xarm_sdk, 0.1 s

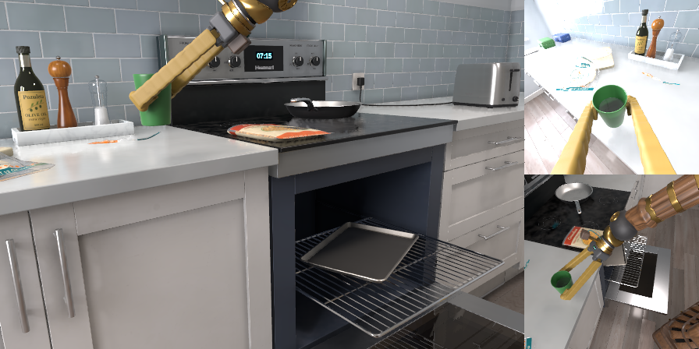R 558 731 536, 4 79 -61, 100 -4 0, 73. Camera -234 379 575, 96 16 -24, 16 -99 -3
arm.set_servo_cartesian([558.2, 730.6, 535.6, 179.8, -52.6, 87.8])
arm.set_gripper_position(442)

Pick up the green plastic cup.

arm.set_servo_cartesian([558.4, 672.3, 539.8, 179.7, -51.6, 84.3])
arm.set_gripper_position(373)
